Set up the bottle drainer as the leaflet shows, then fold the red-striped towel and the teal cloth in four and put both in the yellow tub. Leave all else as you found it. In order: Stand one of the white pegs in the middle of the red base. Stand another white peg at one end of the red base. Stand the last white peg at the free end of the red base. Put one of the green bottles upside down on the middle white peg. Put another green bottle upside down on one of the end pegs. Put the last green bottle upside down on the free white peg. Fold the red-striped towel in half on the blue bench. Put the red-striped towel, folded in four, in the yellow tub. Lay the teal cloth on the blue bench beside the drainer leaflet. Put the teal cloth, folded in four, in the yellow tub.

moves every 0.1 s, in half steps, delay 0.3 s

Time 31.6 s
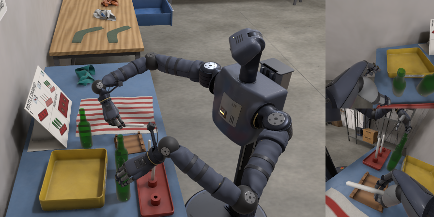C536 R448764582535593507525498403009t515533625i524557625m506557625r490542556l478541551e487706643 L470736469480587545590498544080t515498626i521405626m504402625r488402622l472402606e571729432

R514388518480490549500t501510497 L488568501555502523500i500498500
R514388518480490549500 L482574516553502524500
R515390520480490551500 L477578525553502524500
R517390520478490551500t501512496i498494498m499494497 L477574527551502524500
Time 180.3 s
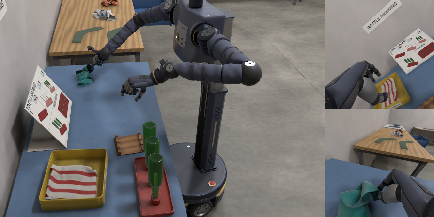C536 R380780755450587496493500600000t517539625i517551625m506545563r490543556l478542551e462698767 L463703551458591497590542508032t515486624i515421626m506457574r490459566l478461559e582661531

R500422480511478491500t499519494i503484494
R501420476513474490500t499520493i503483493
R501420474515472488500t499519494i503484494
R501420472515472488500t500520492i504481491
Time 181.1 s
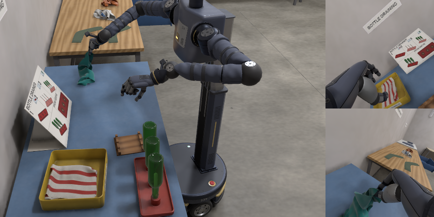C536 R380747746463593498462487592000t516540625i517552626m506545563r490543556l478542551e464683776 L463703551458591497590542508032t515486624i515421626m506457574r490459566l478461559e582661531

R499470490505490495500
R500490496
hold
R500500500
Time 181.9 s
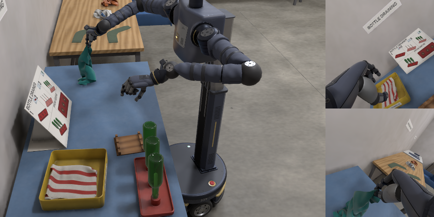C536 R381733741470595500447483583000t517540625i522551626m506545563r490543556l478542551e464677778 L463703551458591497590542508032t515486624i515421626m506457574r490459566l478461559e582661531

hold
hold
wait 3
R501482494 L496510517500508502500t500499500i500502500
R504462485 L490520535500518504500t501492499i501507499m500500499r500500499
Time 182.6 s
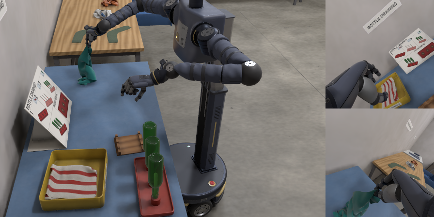C536 R381733741470595500447483583000t517540625i522551626m506545563r490543556l478542551e464677778 L463703551458591497590542508032t515486624i515421626m506457574r490459566l478461559e582661531

R505442477 L485534558503528506500t500496500i500503500m500499500r500501500
R506430471500498500500 L481544575503536508500t500493499i500506499m500500499l501500500
R509428463500496500500 L477552588503542508500t501486498i501514498m500500497r500500498l501500498
R513432456500492500500 L475554594503546510500t500498500i500503500m500500501r500499500l501500500
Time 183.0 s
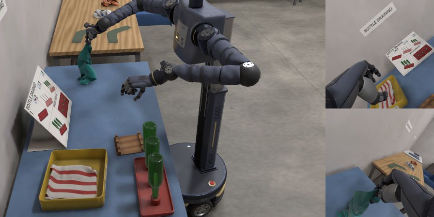C536 R381727740470595500447483583000t517540625i522551626m506545563r490543556l478542551e464677778 L461706556456590501590544499026t515482624i516425625m506457574r490459566l478461559e581662531

R518442447502484500500t499516494i497484493 L475552590505544509500t500504501i500495501r500500501
R521452439502476500500i497485493 L476550586505542507500i499491501m500500502l500500501
R524464437502472498500t500515495i498485494e489490491 L479540575503536508500
R525478439502472498500e491490495 L481532559501528508500
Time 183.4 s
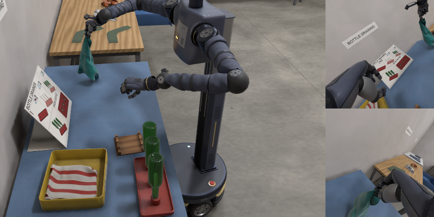C536 R384712731469595499443482580000t517540625i522551626m506545563r490543556l478542551e461674776 L456717577453587518582550472015t515474623i516432625m506457573r490460565l479461559e570668528

R525486441502472500500 L486530550501524506500
R526486434502466500500i494488495 L490528546502522504500
R534484417504458498500 L491524543502522504500
R540482402504452498500t506512496i496489495 L492520533500518504500
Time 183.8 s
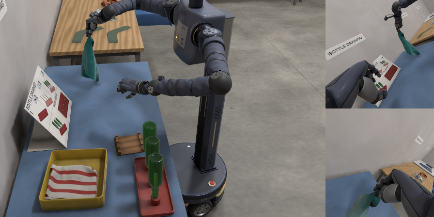C536 R389705717470595495427481566000t513541625i525548625m506545563r490543556l478542551e459673774 L451725592455583531569555454024t515480624i515425625m506456574r490460566l479461559e554670526

R540480398504450500500 L496510517
R542480398504448500500e474494471
R544480398504448498500e472492469 L502500500
R542478398504448498500t510514496i503485494e469496463
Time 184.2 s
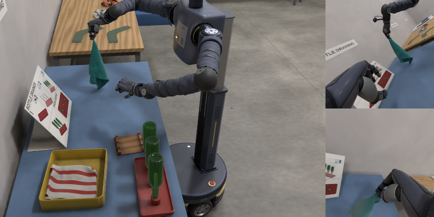C536 R397701698474596488410480539000t506544623i517549625m506545563r490543556l478542551e456673771 L449730601457582538560557445024t515480624i515425625m506456574r490460566l479461559e540666527

R540480398504448498500t510517494i503482492e466498454
R538480401504450498500t511514496i503485494e466498452
R537482405504454500500t511517494i503484492e468496452
R532484417502460500500
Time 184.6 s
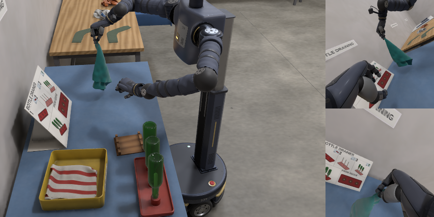C536 R407697675481597483402481500000t506544623i517548624m506545563r490543556l478542551e449672763 L449730601457582538561557445024t515480624i515425625m506456574r490460566l479461559e539667527

R525488439502470498500
R515492462500480498500i502487494
R506496485t510511497i501491496
hold
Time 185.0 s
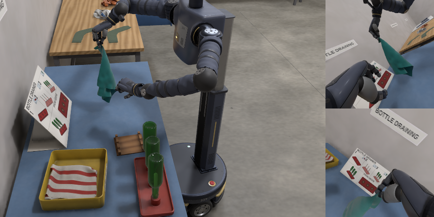C536 R415693655488597481407482468000t505544623i518545623m506545563r490543556l478542551e442672752 L449730601457582538561557445024t515480624i515425625m506456574r490460566l479461559e539667527

hold
hold
hold
hold
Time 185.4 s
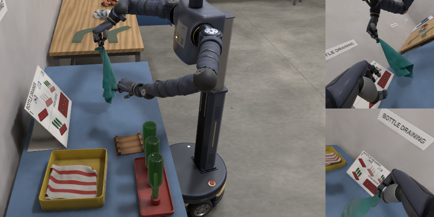C536 R416693652490598480409483462000t505544623i518545623m506545563r490543556l478542551e441672749 L449730601457582538561557445024t515480624i515425625m506456574r490460566l479461559e539667527

hold
hold
hold
hold
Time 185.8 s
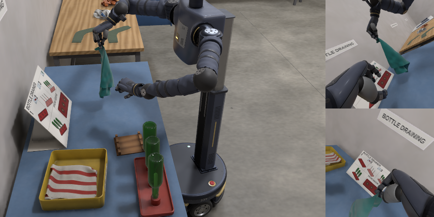C536 R416693652490597480409483462000t505544623i518545623m506545563r490543556l478542551e441672749 L449730601457582538561557445024t515480624i515425625m506456574r490460566l479461559e539667527

hold
hold
hold
hold
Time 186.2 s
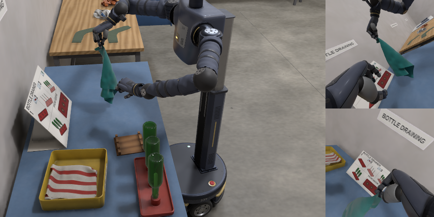C536 R416693652490597480409483462000t505544623i518545623m506545563r490543556l478542551e441672749 L449730601457582538561557445024t515480624i515425625m506456574r490460566l479461559e539667527

hold
hold
hold
hold
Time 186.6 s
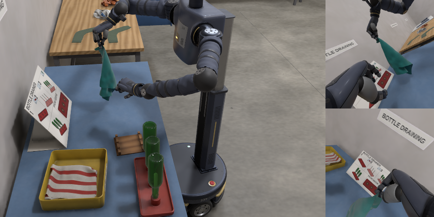C536 R416693652490597480409483462000t505544623i518545623m506545563r490543556l478542551e441672749 L449730601457582538561557445024t515480624i515425625m506456574r490460566l479461559e539667527

hold
hold
hold
hold
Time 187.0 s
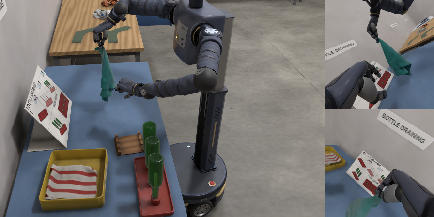C536 R416693652490597480409483462000t505544623i518545623m506545563r490543556l478542551e441672749 L449730601457582538561557445024t515480624i515425625m506456574r490460566l479461559e539667527

hold
hold
hold
hold
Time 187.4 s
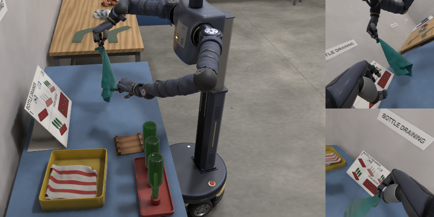C536 R416693652490597480409483462000t505544623i518545623m506545563r490543556l478542551e441672749 L449730601457582538561557445024t515480624i515425625m506456574r490460566l479461559e539667527

hold
hold
hold
hold
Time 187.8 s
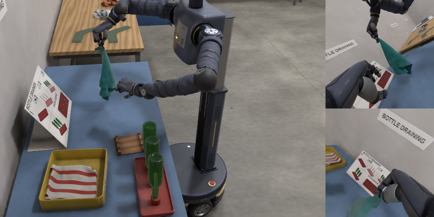C536 R416693652490597480409483462000t505544623i518545623m506545563r490543556l478542551e441672749 L449730601457582538561557445024t515480624i515425625m506456574r490460566l479461559e539667527

hold
hold
hold
hold
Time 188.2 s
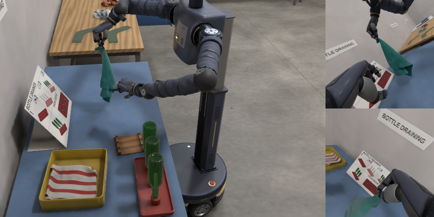C536 R416693652490597480409483462000t505544623i518545623m506545563r490543556l478542551e441672749 L449730601457582538561557445024t515480624i515425625m506456574r490460566l479461559e539667527

hold
hold
hold
hold
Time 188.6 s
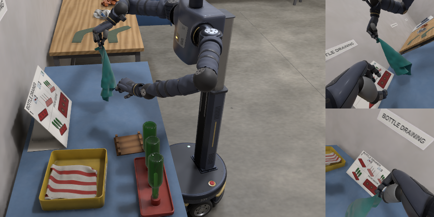C536 R416693652490597480409483462000t505544623i518545623m506545563r490543556l478542551e441672749 L449730601457582538561557445024t515480624i515425625m506456574r490460566l479461559e539667527

hold
hold
hold
hold
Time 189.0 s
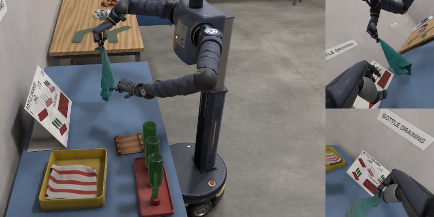C536 R416693652490597480409483462000t505544623i518545623m506545563r490543556l478542551e441672749 L449730601457582538561557445024t515480624i515425625m506456574r490460566l479461559e539667527

hold
hold
hold
hold
